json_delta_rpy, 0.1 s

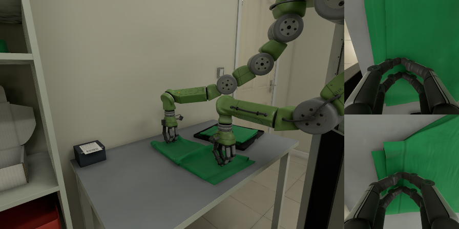R 612 -218 828, 0 0 -100, -73 69 0, 0, tips 19 -5 147, 18 7 147, -18 8 146, -18 -5 147. L 329 -18 826, 0 0 -100, 73 -69 0, 0, tips 18 4 147, 18 -8 147, -18 -5 147, -18 8 146. Base. Camera 396 747 1232, 20 -95 -24, -98 -20 -2

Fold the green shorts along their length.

{"right": {"thumb": {"thumb_x": 0.0, "thumb_y": -1.1, "thumb_z": 0.0}, "index": {"index_x": 0.0, "index_y": 1.4, "index_z": 0.3}}, "left": {"position": {"x": 0.2, "y": 0.2, "z": -1.0}, "index": {"index_x": 0.0, "index_y": 0.0, "index_z": 1.0}}}
